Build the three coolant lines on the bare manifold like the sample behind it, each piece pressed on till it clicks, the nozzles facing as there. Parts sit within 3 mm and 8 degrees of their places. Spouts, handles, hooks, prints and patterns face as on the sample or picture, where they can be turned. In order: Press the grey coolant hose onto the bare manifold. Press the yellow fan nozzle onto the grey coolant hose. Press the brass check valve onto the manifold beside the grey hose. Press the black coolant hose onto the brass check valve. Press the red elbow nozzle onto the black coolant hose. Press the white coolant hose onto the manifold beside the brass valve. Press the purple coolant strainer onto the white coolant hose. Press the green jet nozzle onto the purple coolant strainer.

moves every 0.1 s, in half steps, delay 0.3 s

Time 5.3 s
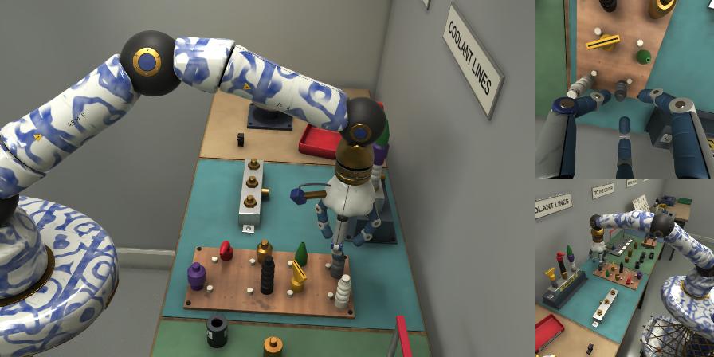C537 R541665430500600500531500595046t500469647i527516646m473515646e461586440

hold
R501518494t500503500i498499500m502499500
R502536489t500508500i493496500m507496500
R502544489t500512500i490494500m510494500
R500540493t500510500i490494500m510494500
R499528498t500508497i490494496m509495496
R500516500t500502500i499499500m501500500
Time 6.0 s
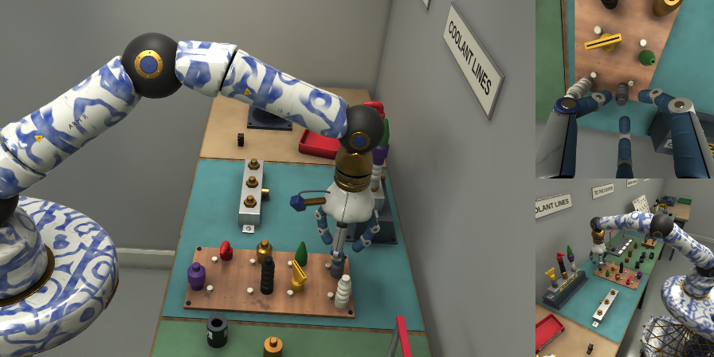C537 R541669429500600500531500595037t500474647i523514647m477513646e463588439

Rt500501500i499499500m501500500
R500504500t500505499i493496498m507496498
Rt500512495i485491492m515491492
Rt500517491i479488487m521488487
R500500500t500514493i482490489m518490490
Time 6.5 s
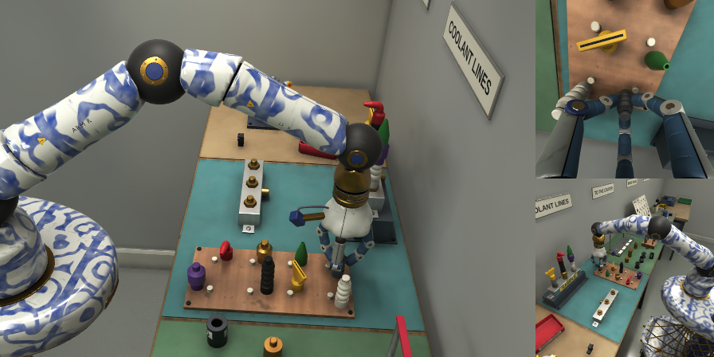C537 R541675428500600500531500595017t500484646i515509646m485508645e463589440

R498488504t500511494i484491491m515491491
R493474510t500508496i488493494m512493494
R479462536t500506498i491495496m509495496
R465460561500498500500t500506497
R453462585e453464545
R447466597501496502500i491495496m509496496e449468548
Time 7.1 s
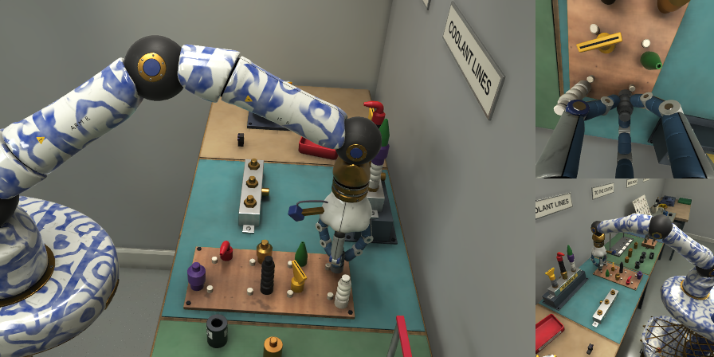C537 R538669433501600500531500595018t500483646i515509646m485508646e461586441

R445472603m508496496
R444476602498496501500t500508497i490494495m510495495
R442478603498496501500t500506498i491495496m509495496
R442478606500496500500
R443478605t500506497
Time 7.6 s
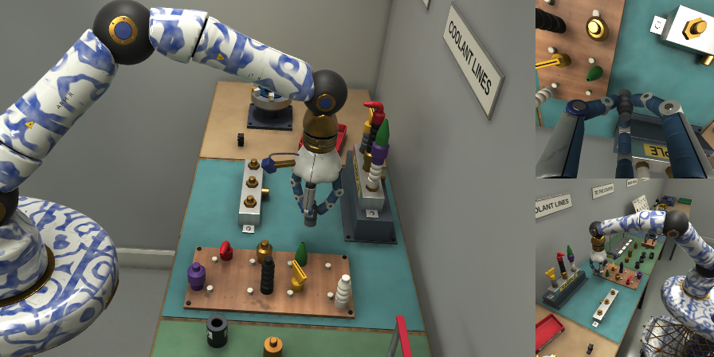C537 R524661459500600499528500596018t500484646i515509646m485508646e447577452

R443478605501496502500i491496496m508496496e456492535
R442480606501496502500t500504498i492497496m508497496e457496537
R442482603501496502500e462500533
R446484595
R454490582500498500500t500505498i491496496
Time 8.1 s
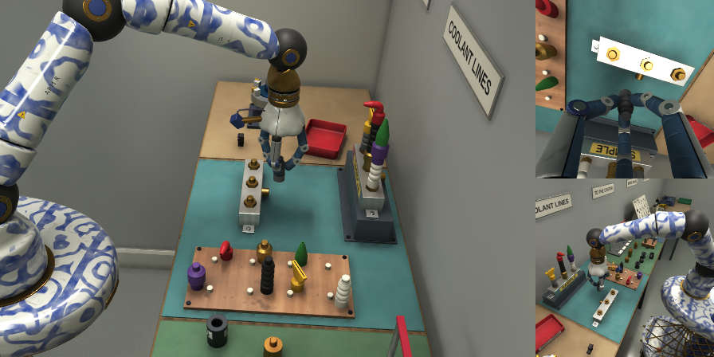C537 R510657484500600500525500597018t500484645i516508646m485508646e434573461

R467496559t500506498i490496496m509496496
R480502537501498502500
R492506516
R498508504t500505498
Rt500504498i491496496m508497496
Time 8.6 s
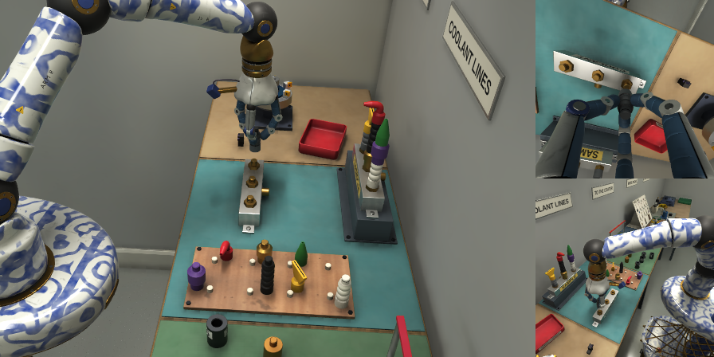C537 R499655503500600500523500597018t500484646i515509646m485508646e428574467

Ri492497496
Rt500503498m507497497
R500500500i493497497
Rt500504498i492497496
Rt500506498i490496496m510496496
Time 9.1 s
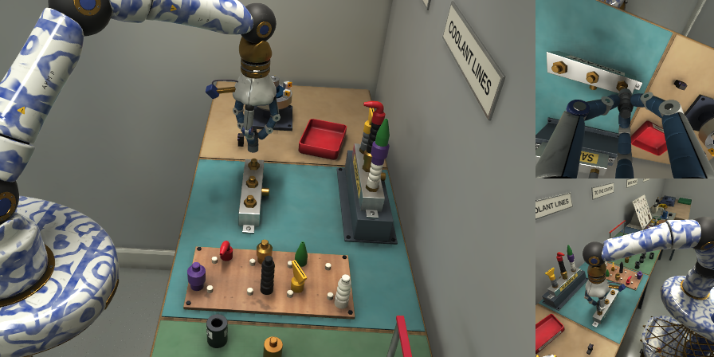C537 R499656503500600500523500597018t500483646i515509646m485508646e429575467

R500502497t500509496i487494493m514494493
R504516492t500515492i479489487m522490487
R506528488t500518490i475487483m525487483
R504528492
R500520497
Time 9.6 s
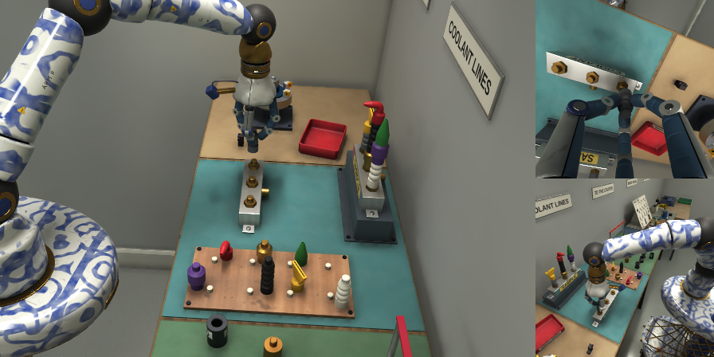C537 R500658502500600500523500597017t500485645i515509645m486508645e429575467

R499516498
R499516498
R500518500
R500520500
R500522500
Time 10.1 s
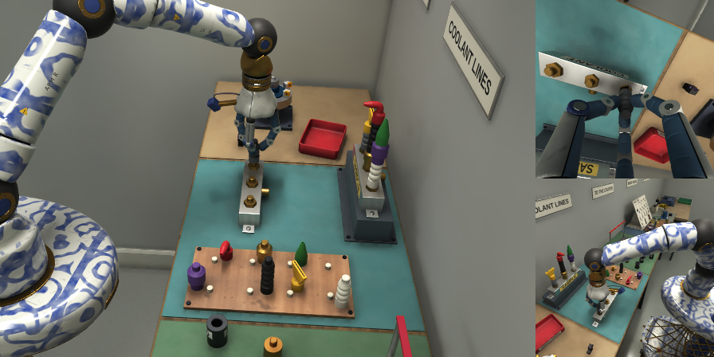C537 R500663502500600500523500597016t500485645i515509645m486508645e430576468

R500524500t500518490i474486482m526487482
R500524500t500521487i472484479m528484479
Rt500524485i469482476m531482476
Rt500525484i468481475m532482475
hold
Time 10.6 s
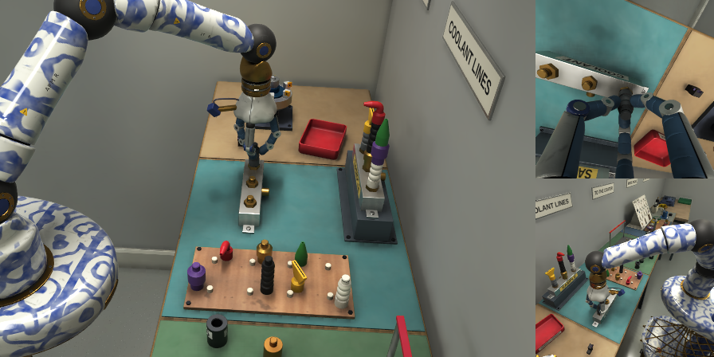C537 R500665502500600501523499597015t500486644i514508644m486508644e431577468

R500520500
R500506500
R500494500e494500505
R500492500
Rt500523486i469483477m530483478
Rt500524485i469482476m531483476
Rt500525484i467481474m532482474
Rt500520489i474485482m526486482
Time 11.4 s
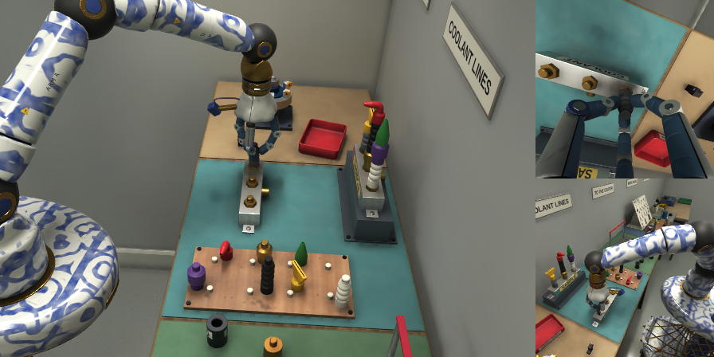C537 R500665502500600500523500597016t500485644i515508645m486508645e430577469

R500498500t500507497i490495496m510495496
R500502500t500499500i500501500m500500501
Ri501501500m499501500
R500504500t500499499i501501499m499501499
Rt500498499i501501499m498501499
Rt500494500i505503500m495503500
Rt500485501i512507501m488508501
Rt500484502i513508502m487508502
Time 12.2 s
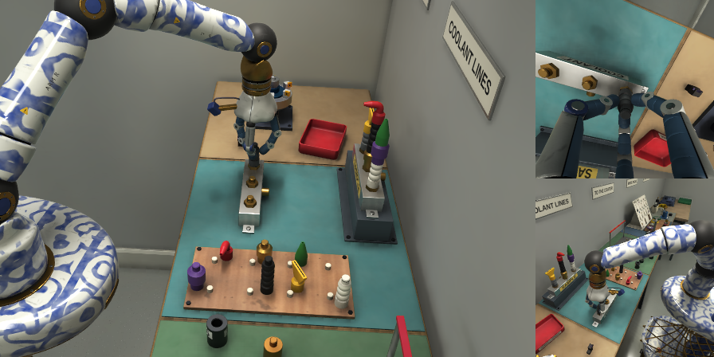C537 R500665502500600500523500597021t500482645i517509645m483509645e430577469

Rm490506501
hold
R500492500
R499478498t500499500
R502462486500498500500
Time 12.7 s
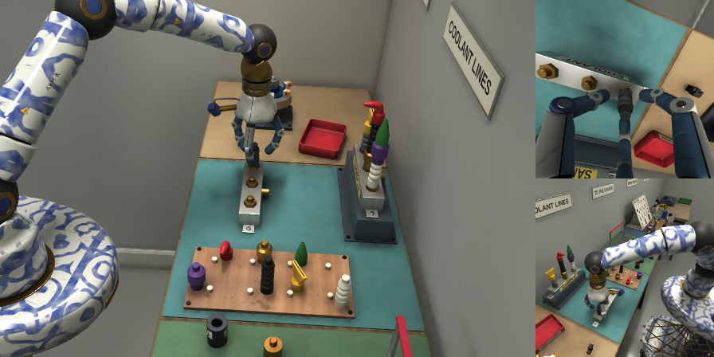C537 R500665502500600500523500597053t500465646i530517647m470517646e430577469

R510448460500496500500
R520450430500494500500
R526468404500492500500
R531488387500490500500
R532502379500490500500e515482459
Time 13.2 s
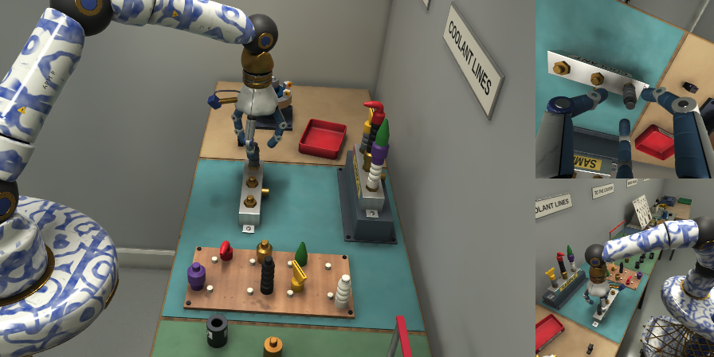C537 R502655494500600500521500598055t500464646i531518647m469518646e429572464

R532510379497490500500
R531514380497488500500
R531518380498488501500
R531518377500490500500
R532518379500490500500e533504463
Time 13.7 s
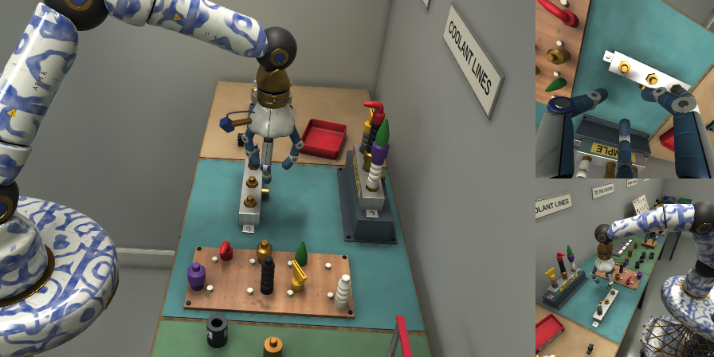C537 R510656463500600500511500599055t500464646i531518647m469518646e434567452

R531520380499490498500
R528522387497490500500
R526522394497490500500
R522522416500492500500
R515520446500496500500
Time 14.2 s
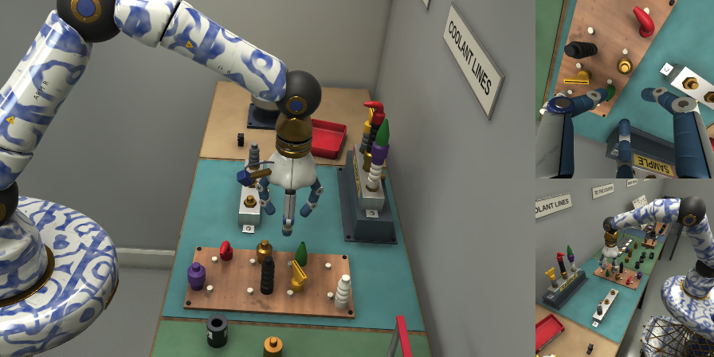C537 R518661435500600500502500600055t500464646i531518647m469518646e444568441

R507518472
R501512492
R499508498
hold
hold
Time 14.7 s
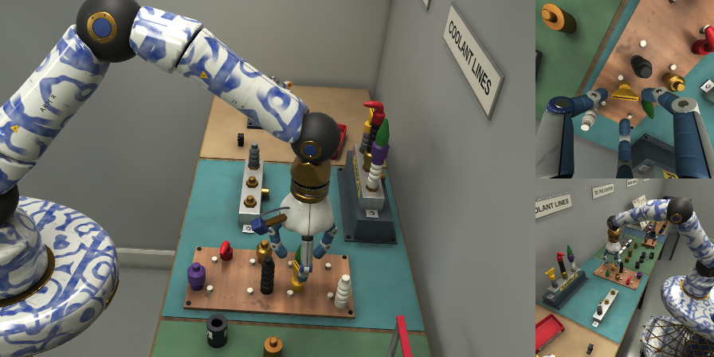C537 R522666419500600500497500600055t500464646i531518647m469518646e450571436

hold
R500520503t500505500i495497500m504498500
R500542503t500510500i491494500m509495500e513516510
R500550503t500512500i489494500m510494500e517520512
R498546501t500512500i489494500m510494500
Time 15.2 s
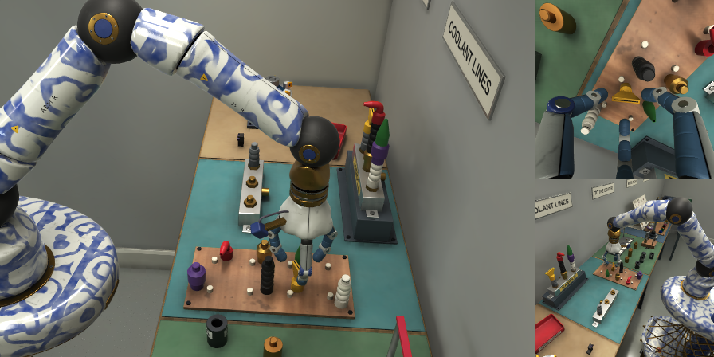C537 R522668419500600500497500600054t500465646i530517647m470517646e450571436

R497534500t500503499i496498498m503498499
R500520500t500512495i484491492m515491493
Rt500504500i497498500m503498500
Rt500499502i502501502m498501502
R500500500t500507497i491495495m510495495
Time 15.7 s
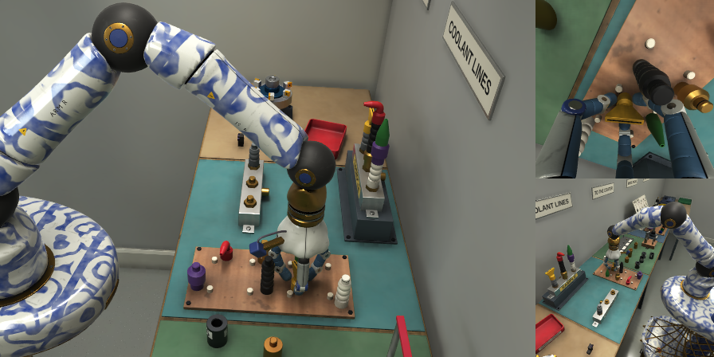C537 R522679419500600500498500600020t500481645i514508644m484509644e454575437

Rt500518490i477487484m524486484
Rt500520488i476486482m525486482
R500496500t500517490i478487485m522487485
R500492500t500518490m523486485
R498482501t500519489i477487484m524485483
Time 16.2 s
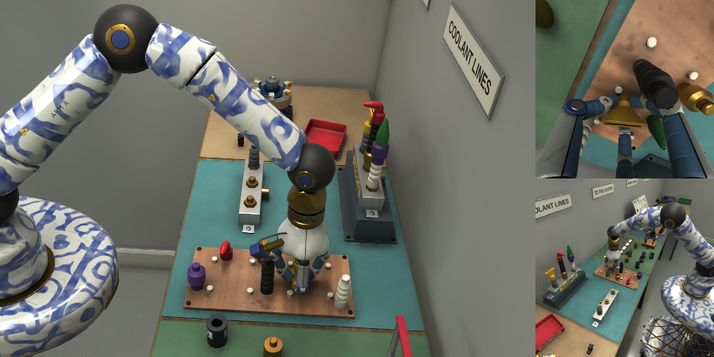C537 R522679419500600500498500600017t500483645i513508644m485509644e454575437

R498472507i476486483
R493454530500504500500
R486440558500510500500
R478440584500514500500
R474448602500516500500e452480543
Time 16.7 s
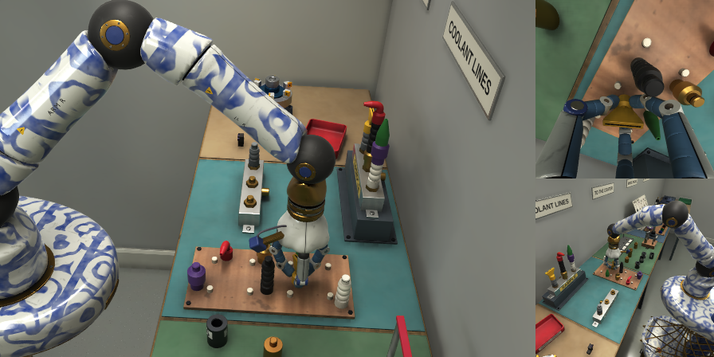C537 R521673422500600500499500600017t500483644i513508644m485509644e451572438

R471456611500518500500
R470460617500518500500t500520488i476487484
R470462617501518502500
R471466619501518502500
R469468620501518502500e468504544
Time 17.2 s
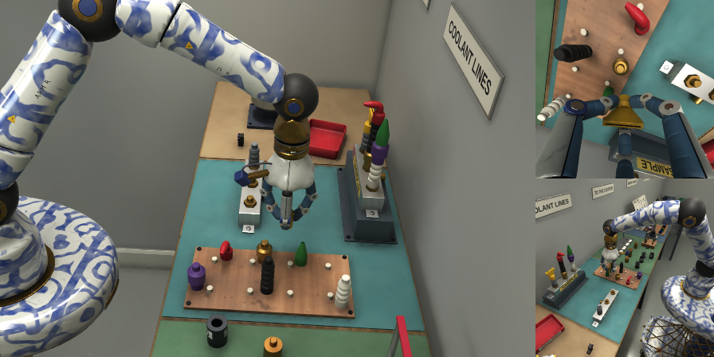C537 R513658451501600499515500599017t500483644i513508644m485509644e438567448

R468468618500518500500i476486483m525484482e471508544
R470468617500520500500e475512541
R470470617503520500500e480518537
R471474609503518500500t500520488e486520538
R474478596500514500500
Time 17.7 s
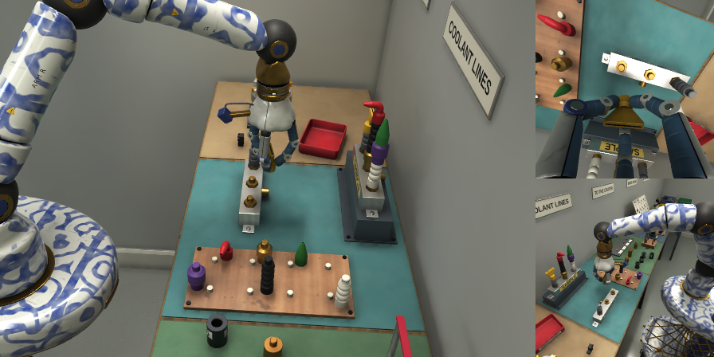C537 R506650479500600499530501595017t500483644i513508644m485509644e430568459

R481488569500510500500
R489498543503506500500
R496504518503504500500
R499506506
hold
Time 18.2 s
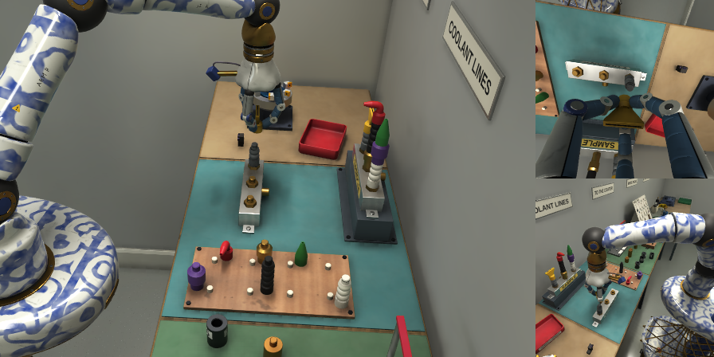C537 R500646502500600500542500591017t500483644i513508644m485509644e427573466

R500502500
hold
hold
R499516498500502500500t500522486i474485481m526482480
R497530500t500524485i473484480m528482479
R497534500500504500500t500524484i472484479m528481478
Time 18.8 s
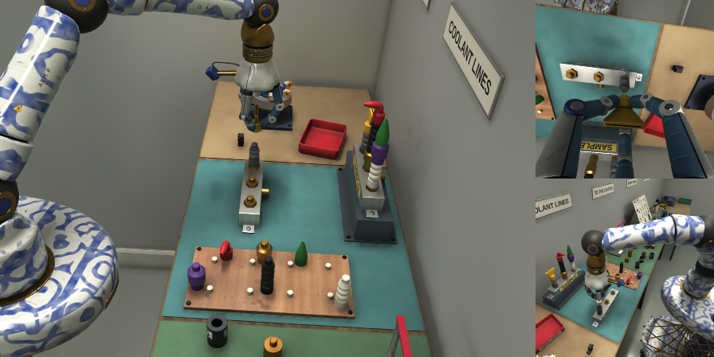C537 R500647502500600500542500591017t500483644i513508644m485509644e428573467

R497530500
R499522498
R499518498
R500516500
R500516500
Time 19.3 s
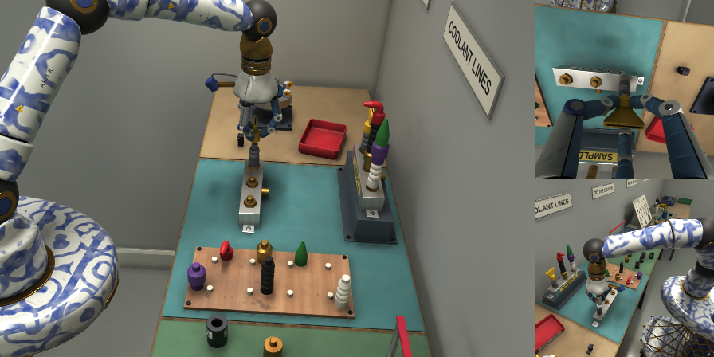C537 R500655502500600500544500590017t500484644i513508644m485509644e428575468

R500520500
R500526500
R500530500
R499534498t500522487i472483477m530482477
R500534500
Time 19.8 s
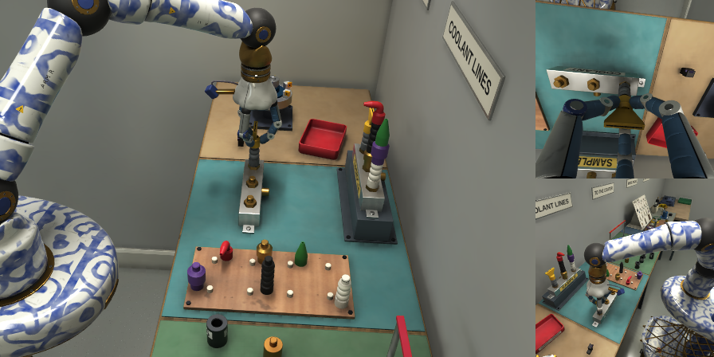C537 R500658502501600500544500590016t500484643i513509643m485509644e428575469

hold
hold
R500508500
R500494500e498504504
R500494500
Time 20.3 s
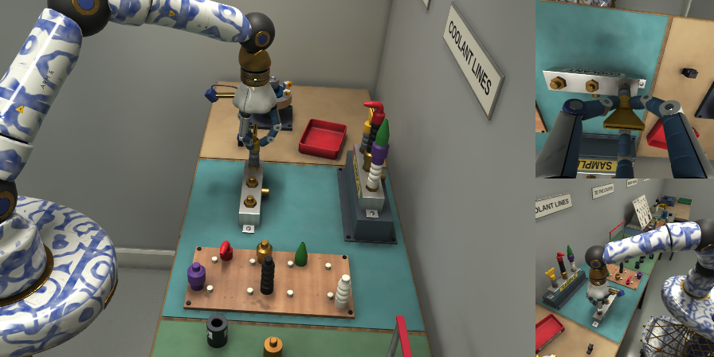C537 R500659502501600500544499590016t500484643i512508643m485509643e428576469

R500494500
hold
hold
R500500497t500512494i485491491m517491491
R500504497t500501500i499500500m501500500
Rt500499500i501500500m499500500
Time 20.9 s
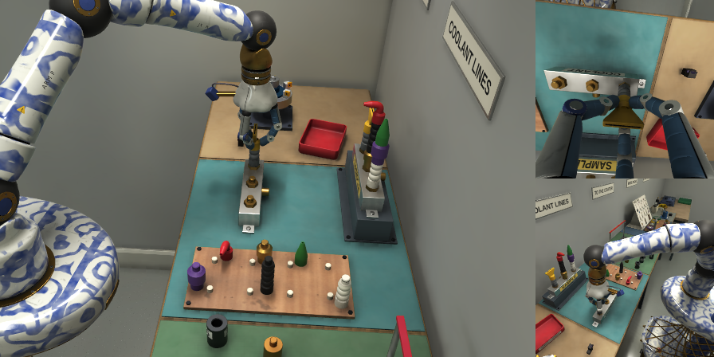C537 R500659502500600500544500590017t500483644i513508643m485508644e428576469

R500504500t500498500i501500500m499500500
Rt500498500i501500500m499500500
Rt500498500i502501500m498501500
Rt500489501i511506501m490506501
Rt500484502i517510502m485509502
Rt500488502i513507502m489507502
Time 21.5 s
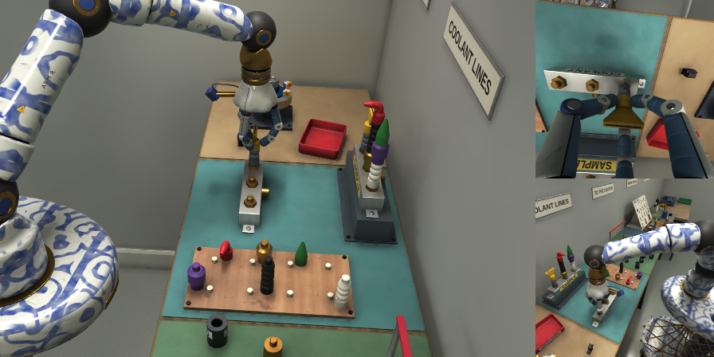C537 R500659502500600500544500590023t500480644i515509644m482510644e428576469

Rt500494501
R500498500
R500484500t500499500
R500466497
R501442484
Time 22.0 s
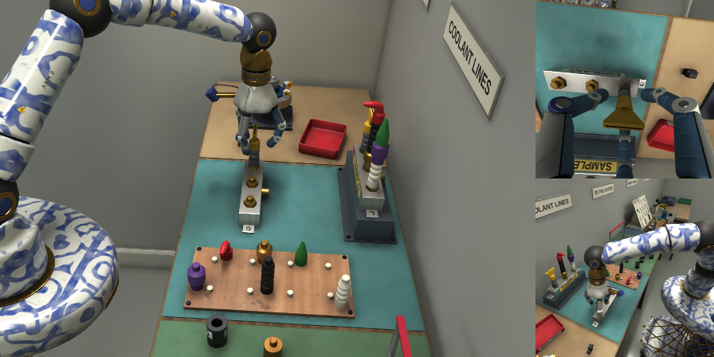C537 R500659502500600500544500590054t500465646i530517646m470518647e428576469

R504426465
R505442429500498500500
R508474397e491460457
R512506382498498501500e496468458
R514526378498498501500e503474460
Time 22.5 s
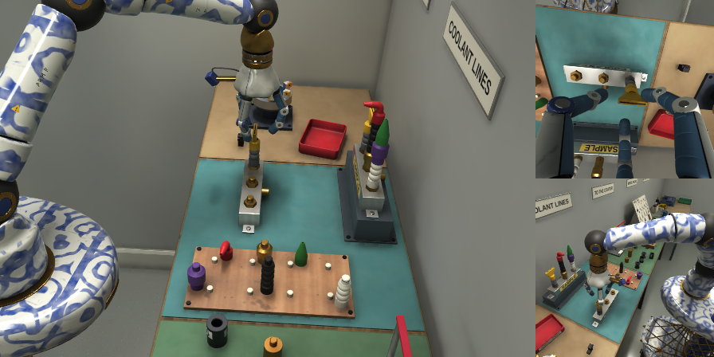C537 R501645492501600500543499590054t500465646i530517646m469518647e426570463

R512538379498496501500e507482462
R511544380e514486465
R510546383e519492468
R511548384500498500500e523498471
R510546393e527502475
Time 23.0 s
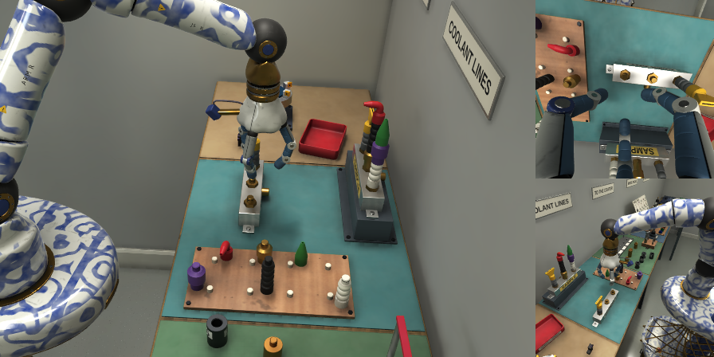C537 R504654460500600500541500591054t500465646i530517646m469518647e428563452

R508544407497498500500
R505536436497498500500
R501528464
R501518484
R501510494
